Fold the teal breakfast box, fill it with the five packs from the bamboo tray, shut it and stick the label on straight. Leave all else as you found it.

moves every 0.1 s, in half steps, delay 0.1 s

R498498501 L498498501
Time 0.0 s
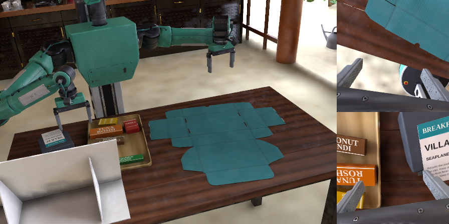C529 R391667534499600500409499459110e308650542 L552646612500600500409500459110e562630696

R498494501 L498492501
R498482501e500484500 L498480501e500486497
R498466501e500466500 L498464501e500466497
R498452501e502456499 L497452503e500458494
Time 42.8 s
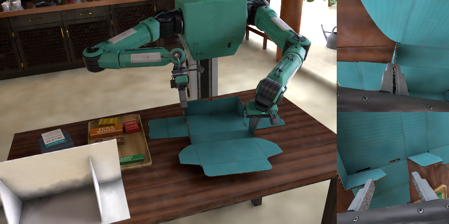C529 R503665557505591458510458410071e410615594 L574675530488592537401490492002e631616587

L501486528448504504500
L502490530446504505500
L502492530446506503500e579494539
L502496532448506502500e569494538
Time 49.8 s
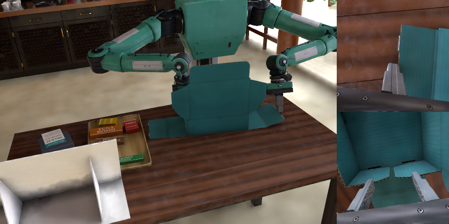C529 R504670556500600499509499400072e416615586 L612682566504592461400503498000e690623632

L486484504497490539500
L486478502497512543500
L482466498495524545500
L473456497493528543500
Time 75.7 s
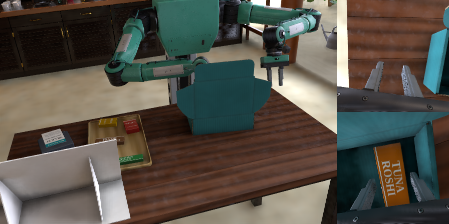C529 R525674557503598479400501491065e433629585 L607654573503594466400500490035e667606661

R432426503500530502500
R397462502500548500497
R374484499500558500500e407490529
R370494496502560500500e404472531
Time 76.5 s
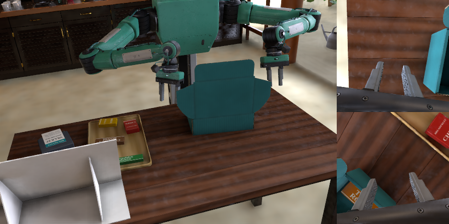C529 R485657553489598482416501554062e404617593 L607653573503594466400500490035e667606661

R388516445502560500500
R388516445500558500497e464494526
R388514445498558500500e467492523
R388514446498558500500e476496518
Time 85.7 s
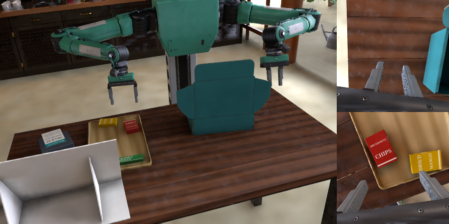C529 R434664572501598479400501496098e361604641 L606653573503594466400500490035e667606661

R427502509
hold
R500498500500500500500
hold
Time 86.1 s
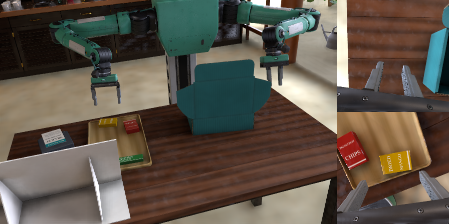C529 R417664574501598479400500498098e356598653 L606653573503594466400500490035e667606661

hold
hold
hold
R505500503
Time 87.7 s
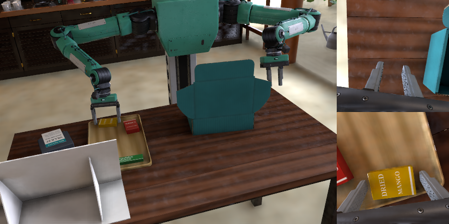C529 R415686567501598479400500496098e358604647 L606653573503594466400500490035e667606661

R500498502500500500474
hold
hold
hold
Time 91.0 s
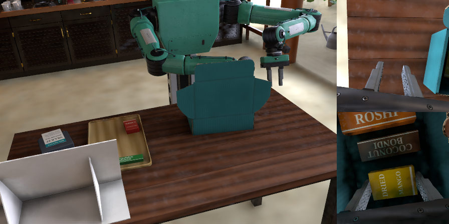C529 R557682562479598498491500600079e479620584 L607653573503594466400500490035e667606660

hold
hold
hold
hold
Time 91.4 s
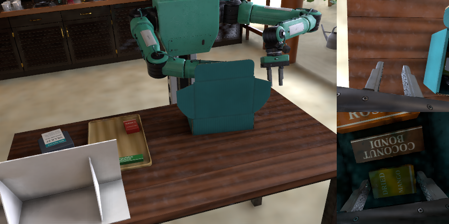C529 R558686562479598498491500600088e479624585 L607653573503594466400500490035e667606661

hold
hold
R494498501
hold
hold
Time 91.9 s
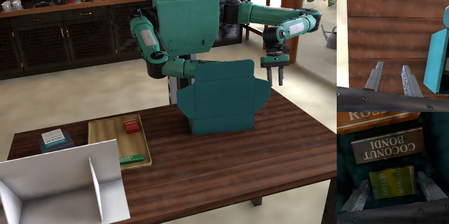C529 R557686562479598498491500600088e478624585 L607654573503594466400500490035e667606661

hold
R498442502e503468491
R494388503e498442484
R478368501e481434481
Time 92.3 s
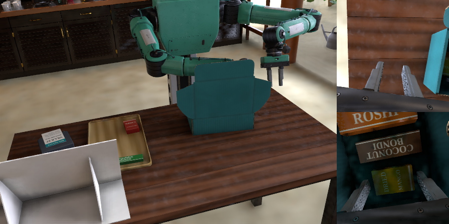C529 R557678562480598498491500600088e478622584 L607654573503594466400500490035e667606661

R456386503500500500496e465448481
R417426501500498500500e426452479
R383468500500498502497e386460481
R362490499500498502500e369480490
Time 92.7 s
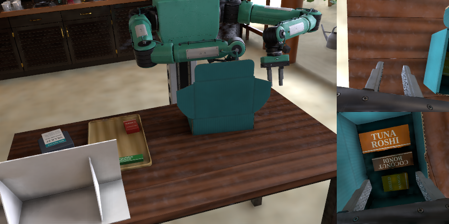C529 R545658562480598497490501600081e468609579 L607653573503594466400500490035e667606661

R361496501502498500497e371500502
R363496501502498500500e372502512
R363498501502498502496e374498520
R363498501e377496527
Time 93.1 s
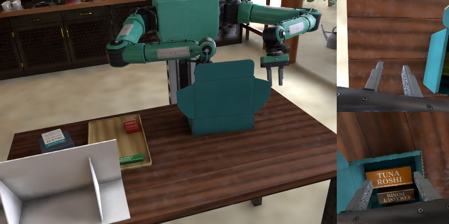C529 R516657562480598497488501599074e439606579 L607653573503594466400500490035e667606661

R363496501500498502497
R363496501
R363496501500498500497
R365496501502498500500e390488562
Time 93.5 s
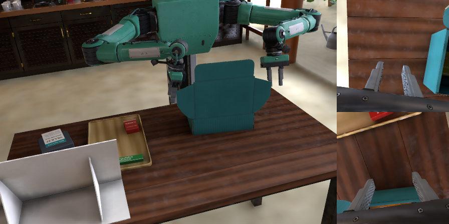C529 R487656562480598497487501599068e412606587 L607653573503594466400500490035e667607661

R366498495502498502495
R378500468500498502500
R395506437500498500497
R434510403500498500500
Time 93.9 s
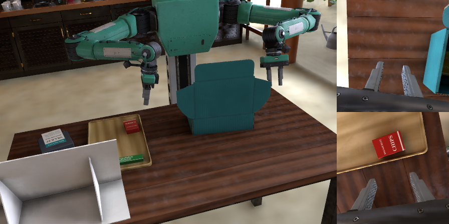C529 R459656557480598497485500599060e390604600 L606653573503594466400500490035e667606661

R475514380500496500497e536500470
R500514368e567500447
R508512367498498502496e577502446
R510514369e592506441
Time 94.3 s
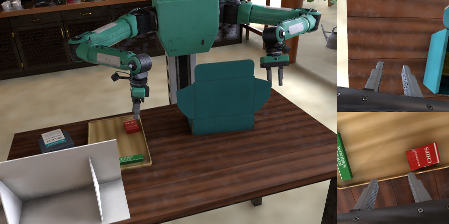C529 R453660531480598498483499599053e394604597 L607654573503594466400500490035e667606661

R512514369496498501497e602504442
R511514375496496501500e611504444
R512510381e620500451
R509506418e596504467
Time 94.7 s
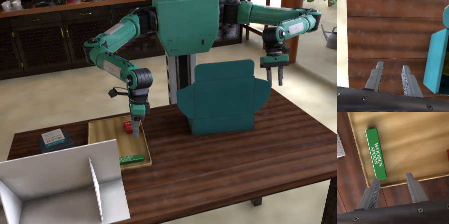C529 R455664504480598498482499598050e414605586 L606653573503594466400500490035e667606661

R507500467e550506484
Re516504496
hold
R500498502
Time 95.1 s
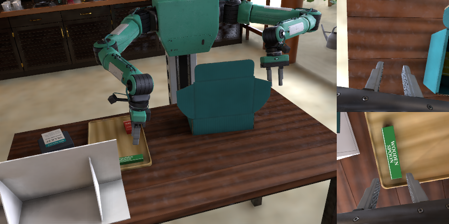C529 R455664496480598496481500598050e425605582 L606653573503594466400500490035e667606661

hold
R502498502
R504498501
hold
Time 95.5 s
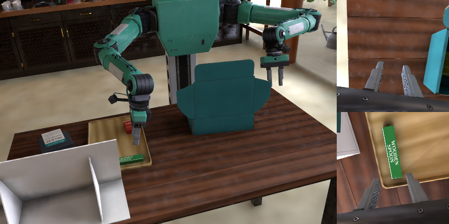C529 R456665496479598496481500598050e426605582 L607654573503594466400500490035e667606661

hold
R467524499
R437552496500498500500
R432572494
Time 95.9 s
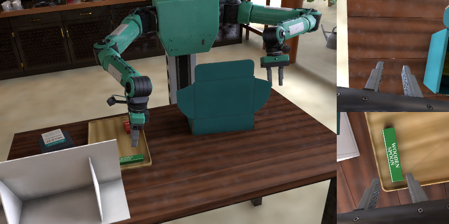C529 R452668496479598496481500598050e425606582 L607654573503594466400500490035e667606661

R449576496
R474568500e510528502
R492552501
R500526502
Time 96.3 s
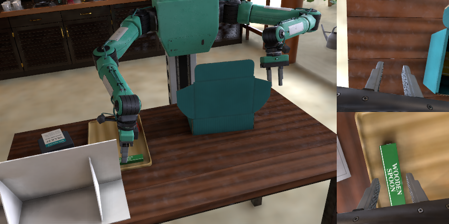C529 R443684495479598496480500598050e423613583 L606653573503594466400500490035e667606661

hold
R498498502
R498498502500500498474
hold
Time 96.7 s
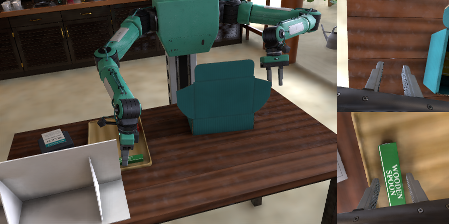C529 R443686495479598496480500598050e424614583 L606653573503594466400500490035e667606661

hold
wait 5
R499498504
hold
hold
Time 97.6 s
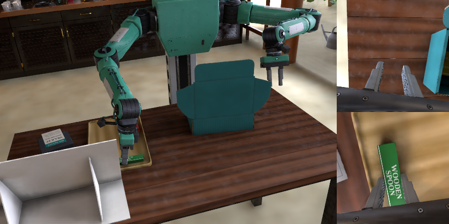C529 R443686495480598496480500598031e424614584 L607653573503594466400500490035e667606661

hold
R505448519500496500500
R510402539500488502500
R517398568498476500500
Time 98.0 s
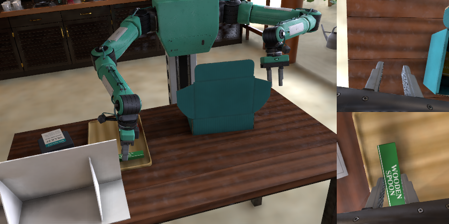C529 R444679497480598495478500598031e421613584 L607654573503594466400500490035e667606661

R527424595500466500500e414464536
R533448610502462500500
R538464616502462500500
R539478621502460500500
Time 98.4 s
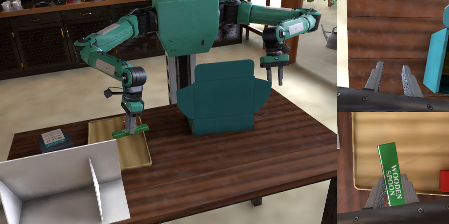C529 R450664517481598489455501589031e402605592 L606653573503594466400500490035e667606661

R539486623502460500500e453494534
R539490623502462500500e460492530
R543490623502462500500
R556490615502458500500
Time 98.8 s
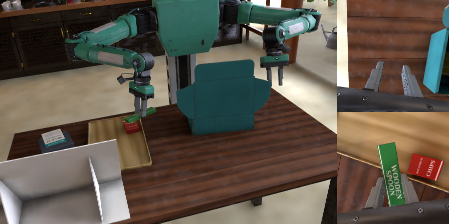C529 R459661542485598484431501573031e390604600 L606653573503594466400500490035e667606661

R574490600502454502500
R598492570502454502500
R618496540502456500500e569502447
R628498517502458500500e591500437
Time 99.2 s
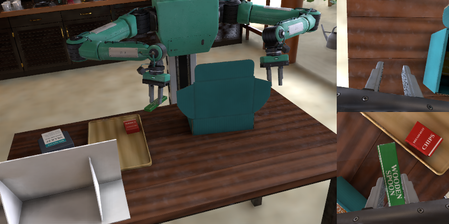C529 R476660560490598481411500546031e392604599 L606653573503594466400500490035e667606661

R630496504500460500500e598504440
R629496498500460498500e603506448
R627498496498460498500e604500453
R627498496498462498500
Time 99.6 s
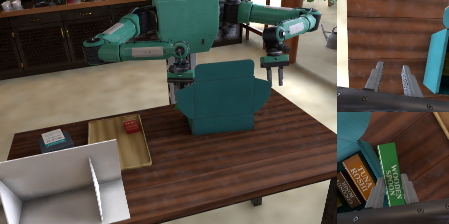C529 R505660560496598480402500518031e412605587 L607653573503594466400500490035e667606661

R627498496500464500500
R627502496500470500500
R619518498498480498500e611512483
R585556499498490498500e582528493
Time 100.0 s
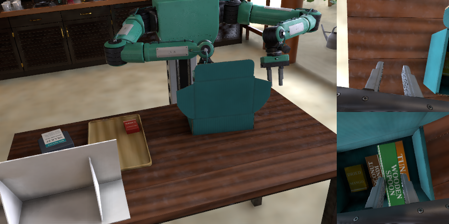C529 R532661559501598480400499493031e437605579 L607653573503594466400500490035e667606661

R544590499e549548502
R514594500e521554507
R500576500500500498515e509544507
R496544501500500498510e501524504
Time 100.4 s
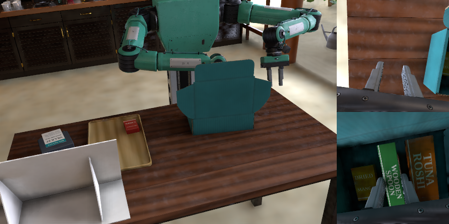C529 R542678559501598479400499491031e449613579 L607654573503594466400500490035e667606661

hold
hold
R496498503
hold
hold
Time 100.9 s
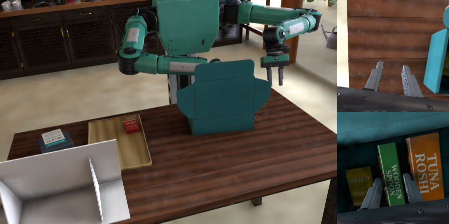C529 R542682559502598479400500491041e449616579 L607653573503594466400500490035e667606661

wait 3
R496498501
hold
R496498501
hold
hold
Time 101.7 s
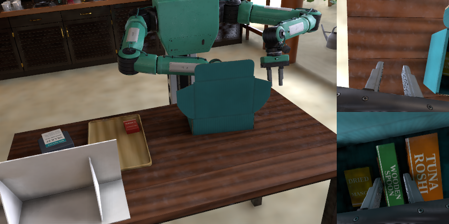C529 R541682559502598479400500491041e449616579 L607653573503594466400500490035e667606661

R498444502
R494392501500498500504
R474384500500488500500e473440494
R445414498500476500508e443452501
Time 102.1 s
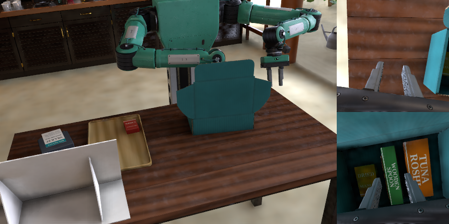C529 R541667558503598479401500489045e448611579 L607654573503594466400500490035e667606661

R410452494500458500500e401472511
R383488492500444500509e372494526
R373504491500438500500e368498537
R373504493500436500508
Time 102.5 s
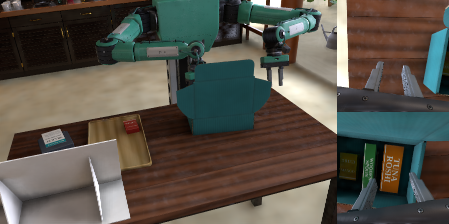C529 R520659557509598481410500456062e428604581 L607653573503594466400500490035e667606661

R374506495500436502500
R373504493500436502508
R372506494500436502500
R373506493500438500509e407496569
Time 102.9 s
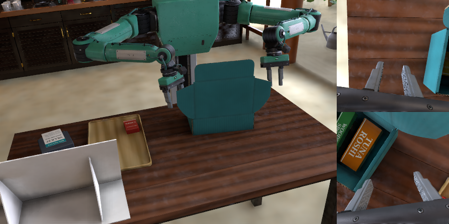C529 R493661555517598487440500420078e400604593 L607653573503594466400500490035e667606661

R373504493500438500500e418494569
R372504494500436500508e428492568
R372506496500436502500
R372506494498436502509
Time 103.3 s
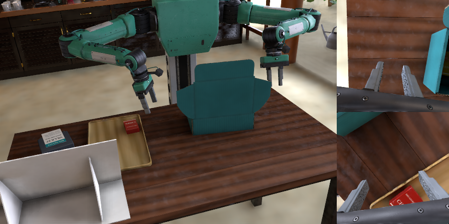C529 R465662554521598497483500401095e381603609 L606654573503594466400500490035e667606661

R372506494498436500500
R382504494500440500500
R427502497500462500500
R476500500
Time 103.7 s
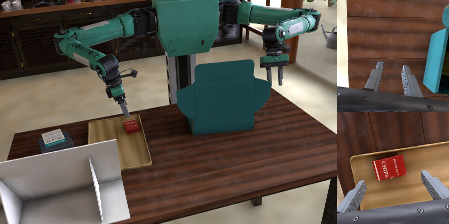C529 R439663552521598506527500404104e371603621 L606653573503594466400500490035e667607661

R498498502498498502500
hold
R505502503
R520528513e508502489
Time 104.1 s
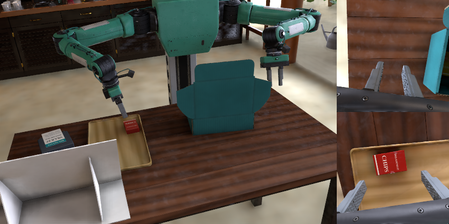C529 R438664552520598506529500404104e370603622 L606653573503594466400500490035e667607661

R534556521
R533572519
R522576513
R511562506
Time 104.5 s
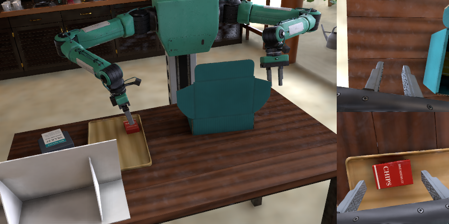C529 R444676555520598506530500404104e372605620 L606654573503594466400500490035e667606661

R503544504
R500522502
hold
hold
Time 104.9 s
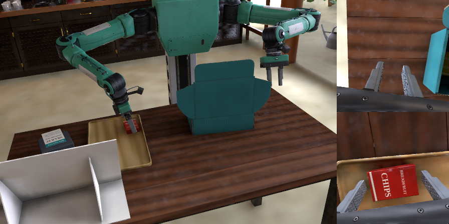C529 R445685556520598506529500404104e373608619 L606653573503594466400500490035e667606661

R500498502500500500474
hold
hold
hold
hold
